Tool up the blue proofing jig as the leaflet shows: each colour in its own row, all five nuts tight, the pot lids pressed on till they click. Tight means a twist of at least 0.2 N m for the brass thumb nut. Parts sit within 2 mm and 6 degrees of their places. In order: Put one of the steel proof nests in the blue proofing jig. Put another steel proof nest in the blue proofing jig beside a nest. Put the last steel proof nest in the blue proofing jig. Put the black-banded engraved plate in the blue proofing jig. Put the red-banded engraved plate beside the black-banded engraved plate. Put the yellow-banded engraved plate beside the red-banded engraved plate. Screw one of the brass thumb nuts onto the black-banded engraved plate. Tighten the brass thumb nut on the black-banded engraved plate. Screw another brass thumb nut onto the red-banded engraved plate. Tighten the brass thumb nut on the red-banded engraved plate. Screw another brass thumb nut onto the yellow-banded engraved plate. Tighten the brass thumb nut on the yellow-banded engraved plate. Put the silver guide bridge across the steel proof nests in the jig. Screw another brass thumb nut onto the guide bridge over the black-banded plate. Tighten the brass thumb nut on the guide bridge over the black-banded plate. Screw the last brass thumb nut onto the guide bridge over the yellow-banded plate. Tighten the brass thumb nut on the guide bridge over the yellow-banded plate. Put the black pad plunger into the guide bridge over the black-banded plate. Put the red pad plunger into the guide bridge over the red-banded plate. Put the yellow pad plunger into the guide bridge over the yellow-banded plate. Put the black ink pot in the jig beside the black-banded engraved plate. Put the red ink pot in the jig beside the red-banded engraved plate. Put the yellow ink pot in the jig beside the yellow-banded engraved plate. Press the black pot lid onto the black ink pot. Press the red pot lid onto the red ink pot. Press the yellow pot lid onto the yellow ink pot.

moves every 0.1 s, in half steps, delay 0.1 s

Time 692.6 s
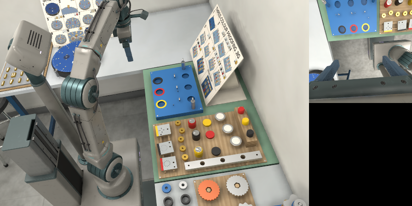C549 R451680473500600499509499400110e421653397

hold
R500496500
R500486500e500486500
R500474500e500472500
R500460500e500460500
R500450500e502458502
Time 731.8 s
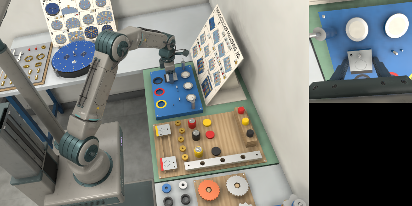C549 R486757506500600500509500400062e442650446

R497448447
R494476410
R495492390
R493496386
R493498386
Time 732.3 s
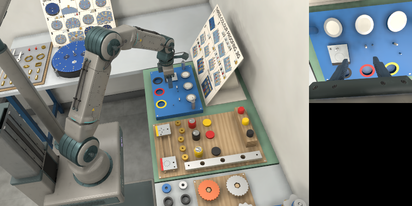C549 R485749487500600500509500400062e439638435

R493498388
R493498386
R493498386
R493498386
R493498388498502500504
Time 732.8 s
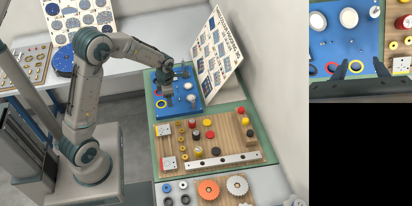C549 R483748458500600500509500400062e436628419

R493498388
R493498386
R493500386
R493500388
R493500388
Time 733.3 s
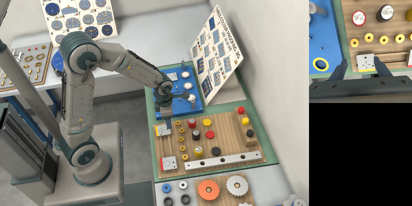C549 R481748428500600500508500400066e431621404

R495502386
R493506386
R493508388
R492508396
R495510404
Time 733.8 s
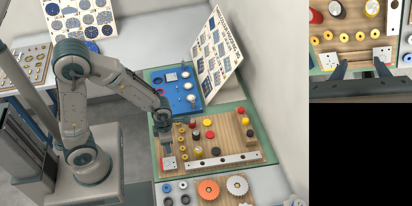C549 R479749399500600500508500400066e428618393

R498508427
R497506449
R497502475
hold
hold
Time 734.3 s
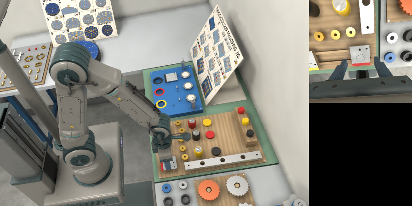C549 R478750385500600500508500400066e428618388

R502500500
R502504500
R500522500
R500540500500498500500
R500544500
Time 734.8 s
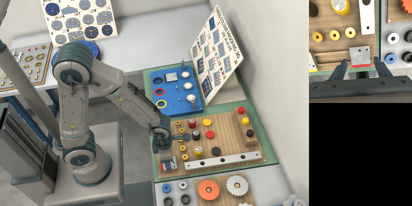C549 R478753385500600500508500400066e430619388

R500536500
R500520500
hold
hold
R498498500500500500460
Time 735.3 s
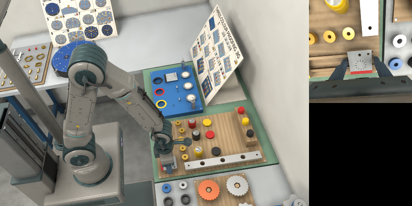C549 R478760385500600500509500400066e438622389

R500500500500500500460
R500500500500500500460
R500500500500500500490
R500500500500500500490
R500500500500500500490
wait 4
R502474516
R503450537
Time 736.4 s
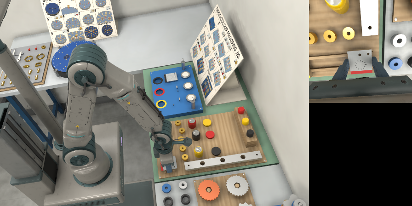C549 R478759385500600500509500400055e438622389

R507450570
R509466596
R511478612
R511480614
R509482614
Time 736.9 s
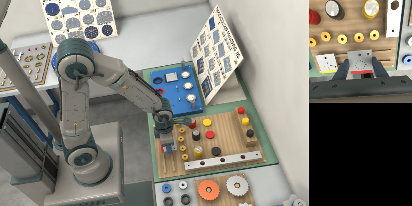C549 R480750404500600499509499400055e430619395

R511482612
R511480612
R511480612e504512547
R509480614
R509482614
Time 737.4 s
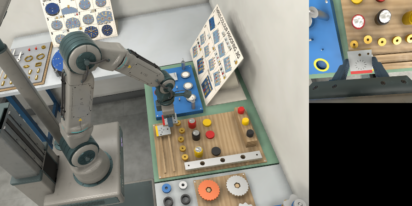C549 R483746434500600499508499400055e431622405

R511486612
R511492612
R511502614
R509512612
R510520606
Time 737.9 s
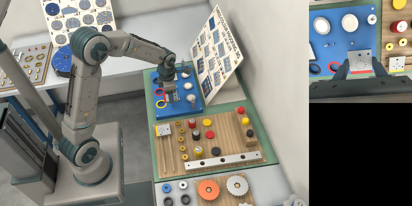C549 R486743463500600499509499400055e435628419

R509524594502500500500
R506522572
R504516547
R501508522
hold
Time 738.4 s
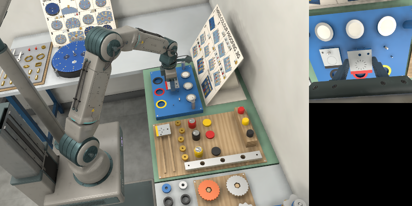C549 R488749485499600499509499400055e440638433

hold
hold
hold
R500504500
R500510500
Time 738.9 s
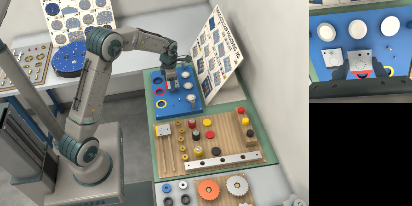C549 R488750486500600500509500400055e440638433

R500514500
R500514498
R500514498
R500514498
R500510498
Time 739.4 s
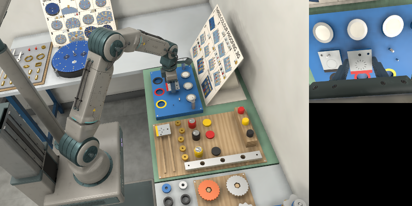C549 R488754486500600500509500400055e441640435

R500506498
R500502500
R500500502
hold
R498502500
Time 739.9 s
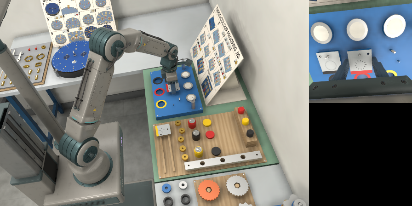C549 R488755486500600500509500400055e442640435

hold
R498504498
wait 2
R498500498
R498496498
R500494500
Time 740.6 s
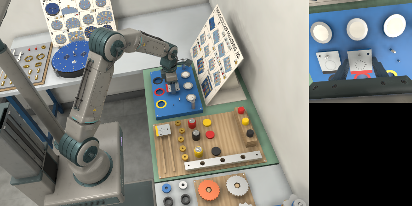C549 R488755486500600500509500400055e442640435

hold
R502498500
R502502500
R500502500
R496500499
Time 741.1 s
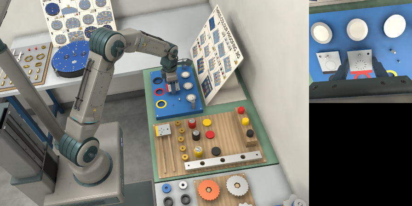C549 R488755486500600500509500400055e442640435

R498500498
R500500498
R500500498
R500502500
hold
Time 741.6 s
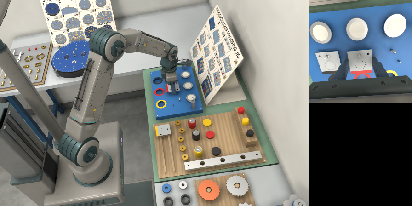C549 R488756486500600500509500400055e442640435

hold
hold
R500504500
R500508500
R500508500
hold
